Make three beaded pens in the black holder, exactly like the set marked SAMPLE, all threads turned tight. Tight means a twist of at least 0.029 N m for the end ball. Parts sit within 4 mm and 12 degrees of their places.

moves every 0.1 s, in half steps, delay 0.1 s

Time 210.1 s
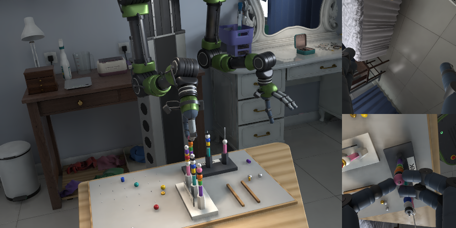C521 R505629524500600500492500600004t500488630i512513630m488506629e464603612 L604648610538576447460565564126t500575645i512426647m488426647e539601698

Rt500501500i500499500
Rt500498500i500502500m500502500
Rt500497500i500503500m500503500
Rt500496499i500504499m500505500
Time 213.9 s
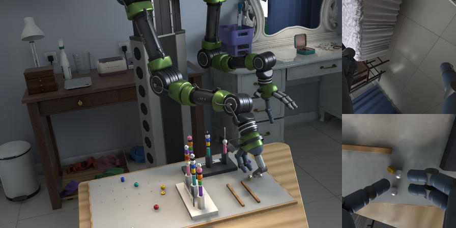C521 R551660511500600500458500591023t500479630i512520631m488520631e486596590 L604648610538576447460565564126t500575645i512426647m488426647e539601698

hold
hold
hold
R498500501t500500499
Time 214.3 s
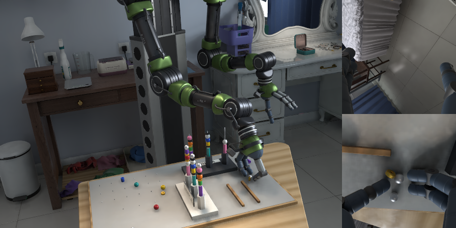C521 R551662511500600500458501591023t500479629i512520631m488520631e486596591 L604648610538576447460565564126t500575645i512426647m488426647e539601698

hold
hold
Rt500501500
hold
R497498502
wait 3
Rt500504500i500496500m500496500
Ri500495500m500495500
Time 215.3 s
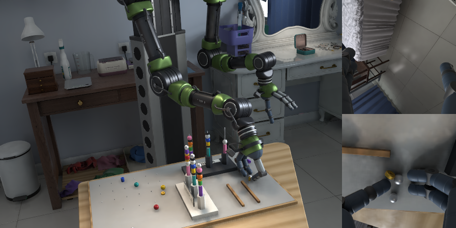C521 R551662511500600500458500591021t500481629i512519631m488519631e485596591 L604648610538576447460565564126t500575645i512426647m488426647e539601698

Rt500505500i500495500m500495500
Rt500505500i500495500m500495500
Rt500505500i500495500m500495500
Rt500505500i500495500m500495500
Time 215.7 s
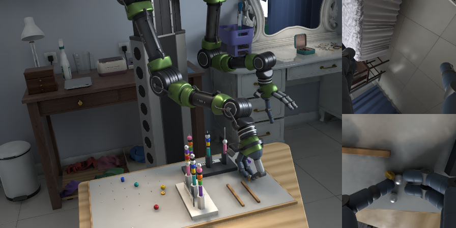C521 R551662511500600500458500591009t500487629i512513631m488513631e485596591 L604648610538576447460565564126t500575645i512426647m488426647e539601698

Rt500499500i500499500m500495500
Rt500499500i500500499m500495500
Rm500495500
Rt500501500i500499500m500500499
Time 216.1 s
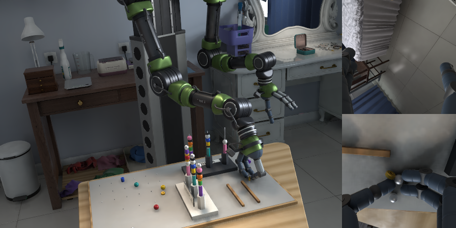C521 R551662511500600500458500591006t500487629i512513631m488507631e485596591 L604648610538576447460565564126t500575645i512426647m488426647e539601698

Rt500503499i500497499m500500499
Rt500505497i500496498m500499498
R498496501i500496498
R498482501t500503498i500496498
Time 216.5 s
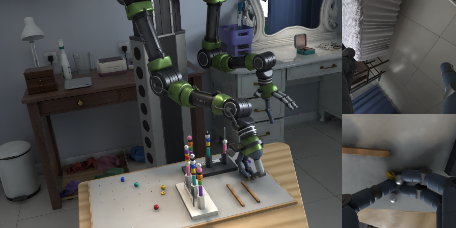C521 R551662511500600500458500591003t500489628i512512631m488506629e485596591 L604648610538576447460565564126t500575645i512426647m488426647e539601698

R498462501m500499500
R498432501500504500500
R497404502500508500500
R485382506500514500500
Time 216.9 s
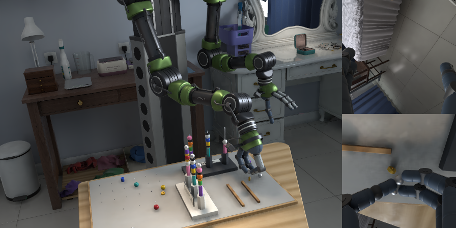C521 R551654511500600499459501591003t500489628i512512631m488505629e485596591 L604648610538576447460565564126t500575645i512426647m488426647e539601698

R469372511500518500500
R447374517500522500500
R424384521501524502500
R402400527501526502500
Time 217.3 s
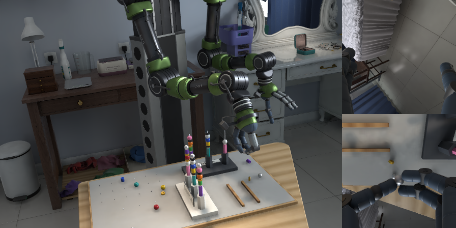C521 R545635513501600499469501595003t500489628i512512631m488505629e482598593 L604648610538576447460565564126t500575645i512426647m488426647e539601698

R388416534501526502500
R378432537501524502500
R369446538501524502500
R367464539501520502500
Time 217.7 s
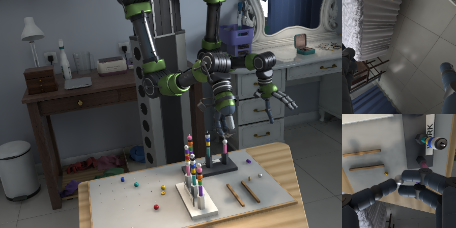C521 R530624518501600499480501598003t500489628i512512631m488505629e477600597 L604648610538576447460565564126t500575645i512426647m488426647e539601698

R371478537501518502500
R391488532501514502500
R413494526501512502500
R447496517
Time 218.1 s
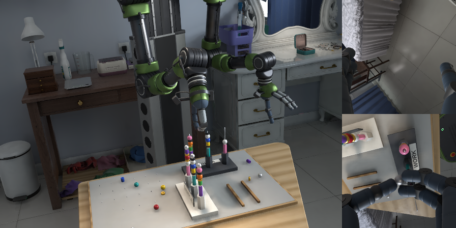C521 R510620523500600499490501600003t500489628i512512631m488505629e467602607 L604648610538576447460565564126t500575645i512426647m488426647e539601698

R471498510
hold
hold
Rt500502500i500495498
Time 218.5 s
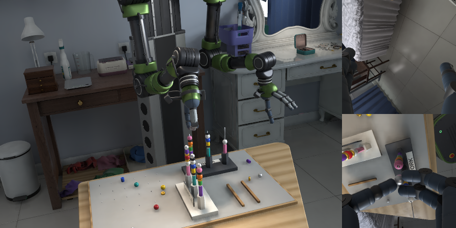C521 R506620525500600500492500600003t500489628i512512631m488505629e466603609 L604648610538576447460565564126t500575645i512426647m488426647e539601698

hold
R497500502
R491508501
R486518499
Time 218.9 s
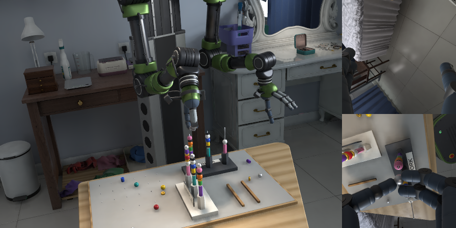C521 R506620525500600500492500600003t500488629i512512631m488505629e466603609 L604648610538576447460565564126t500575645i512426647m488426647e539601698

R486524499
R488524500
R496520500
R499514503
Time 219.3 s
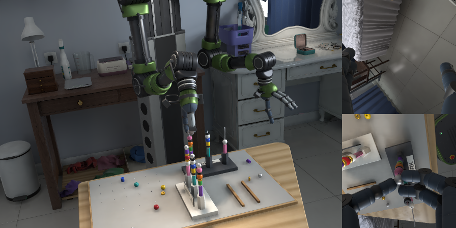C521 R504624524500600500492500600003t500488629i512512631m488505629e464603611 L604648610538576447460565564126t500575645i512426647m488426647e539601698

hold
R501504502500504500500
R500502500500526500500
R500500500500552500500
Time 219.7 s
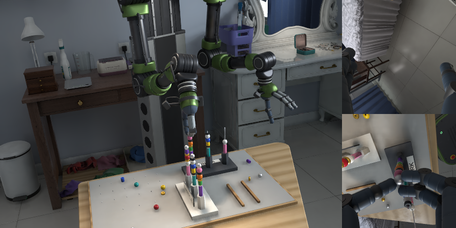C521 R505625524500600500495500600003t500488629i512511630m488505629e464603611 L604648610538576447460565564126t500575645i512426647m488426647e539601698

R499500498500578500500
R498500497500594500500
R498500497500604500500
R496500498500606500500
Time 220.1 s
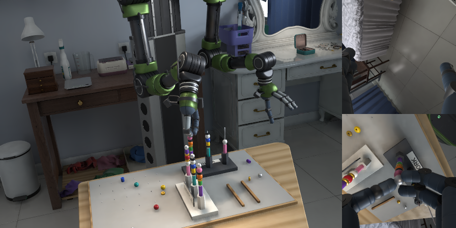C521 R504625524500600500538500592003t500488629i512511630m488505629e468602607 L604648610538576447460565564126t500575645i512426647m488426647e539601698

R496500498498602501500
R496500498498592501500
R496500498498566501500
R497498499
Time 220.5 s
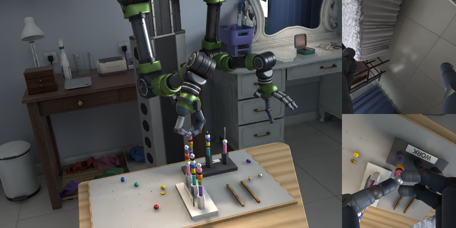C521 R504625523500600500578500563003t500488629i512511630m488505629e472601601 L604648610538576447460565564126t500575645i512426647m488426647e539601698

hold
hold
Rt500504498
hold
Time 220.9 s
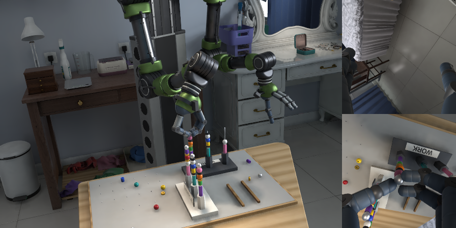C521 R504625523500600500582500557003t500488629i512511630m488505629e473601600 L604648610538576447460565564126t500575645i512426647m488426647e539601698

Rt500503499i500497499
Rt500501500i500499500
Rt500499500i500501500m500501500
Rt500497500i500502500m500502500
Rt500496500i500503500m500504500
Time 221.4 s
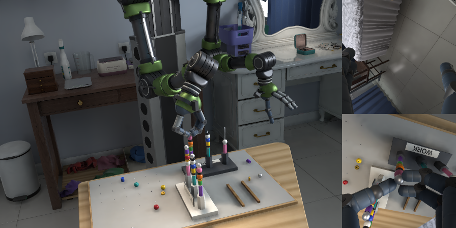C521 R504625523500600500582500557005t500487630i512513631m488506629e473601600 L604648610538576447460565564126t500575645i512426647m488426647e539601698

Rt500495500i500504500m500505500
Rt500493500i500507500m500511501
Rt500495500i500505500m500510501
Ri500503500m500508501
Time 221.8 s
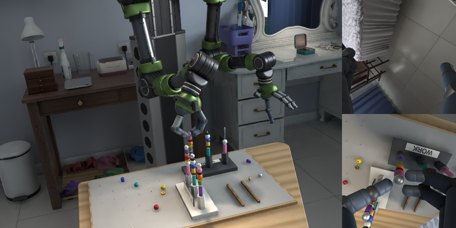C521 R504625523500600500582500557019t500480630i512519631m488515630e473601600 L604648610538576447460565564126t500575645i512426647m488426647e539601698

Rm500504501
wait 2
R498496501
R495478496
R488462484500496500500
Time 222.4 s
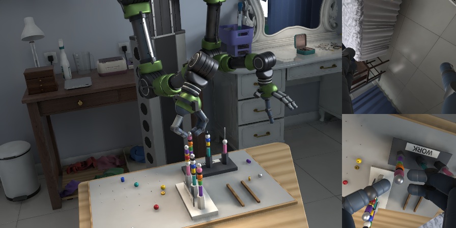C521 R504625523500600500582500557023t500479630i512519631m488519631e473601600 L604648610538576447460565564126t500575645i512426647m488426647e539601698

R471458455500492500500
R452468426500486500500
R436480399500480500500
R426492386500476500500
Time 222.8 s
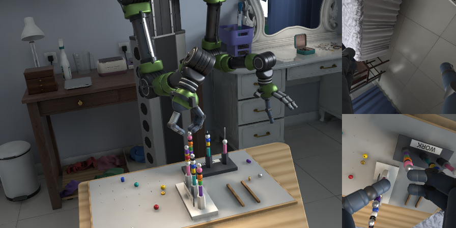C521 R499620516500600500579500561023t500479630i512519631m488519631e474599594 L604648610538576447460565564126t500575645i512426647m488426647e539601698

R423502381500474500500
R423514381500472500500
R425532384498470501500
R428550389497470499500
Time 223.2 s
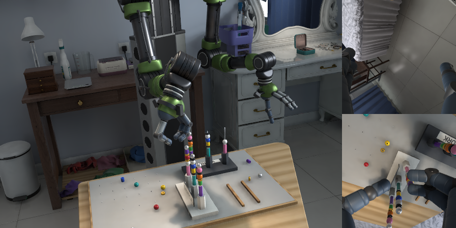C521 R488621498500600501570499571023t500479630i512519631m488519631e472596584 L604648610538576447460565564126t500575645i512426647m488426647e539601698

R431566395497470499500
R432574396497470499500
R433576398497470499500
R433578398497470499500
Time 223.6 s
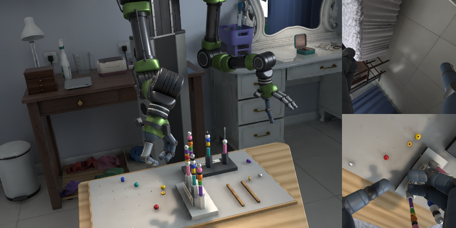C521 R477630481500600502558499582023t500479630i512519631m488519631e469593576 L604648610538576447460565564126t500575645i512426647m488426647e539601698

R434578400497470499500
R436578399497472499500
R439578404496476500500
R444576412497480499500
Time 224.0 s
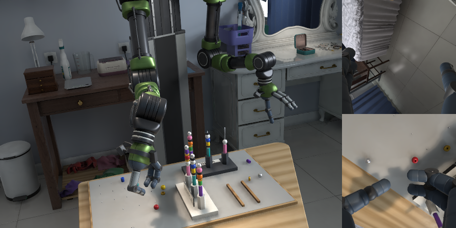C521 R467642465500600502544498590023t500479630i512519631m488519631e466587565 L604648610538576447460565564126t500575645i512426647m488426647e539601698

R457570435497484499500
R471560459497488499500
R487542482
hold
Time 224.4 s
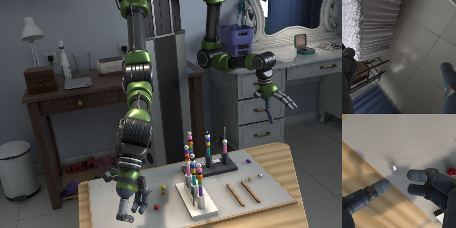C521 R460653455500600501537499593023t500479630i512519631m488519631e463580555 L604648610538576447460565564126t500575645i512426647m488426647e539601698

R500508500
hold
hold
hold
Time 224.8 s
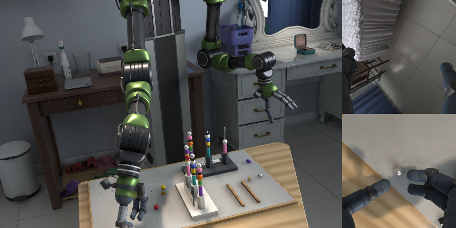C521 R460656454500600500536500593023t500479630i512519631m488519631e463580555 L604648610538576447460565564126t500575645i512426647m488426647e539601698

hold
hold
R502498503
R502496503
hold
R502496503
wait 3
R500514500
R500530500498500501500
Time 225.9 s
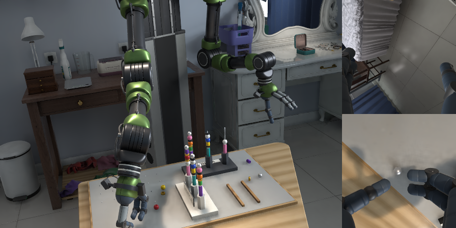C521 R460655454500600500536500593023t500479630i512519631m488519631e463580555 L604648610538576447460565564126t500575645i512426647m488426647e539601698

R498538501
R498534501
hold
hold
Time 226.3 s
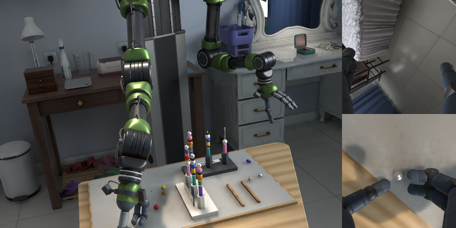C521 R460661454500600500536500593023t500479630i512519631m488519631e463578553 L604648610538576447460565564126t500575645i512426647m488426647e539601698

hold
hold
hold
Rt500505500i500495500m500495500
hold
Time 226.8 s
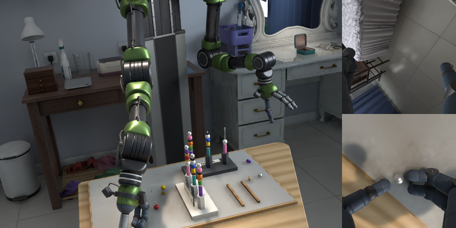C521 R460662454500600500536500593022t500479630i512519631m488519631e463578553 L604648610538576447460565564126t500575645i512426647m488426647e539601698

Rt500505500i500495500m500495500
Rt500505500i500495500m500495500
Rt500505500i500495500m500495500
Rt500505500i500495500m500495500
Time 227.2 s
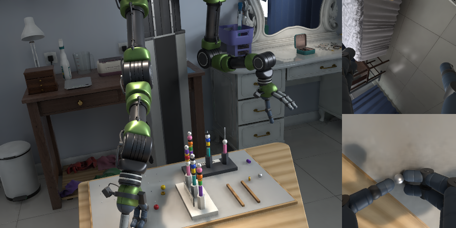C521 R460662454500600500536500593009t500487630i512513631m488512631e463578553 L604648610538576447460565564126t500575645i512426647m488426647e539601698

Rt500500499i500500499m500495500
Rt500499499i500500499m500495500
Rm500495500
Rt500504499i500497499m500500499
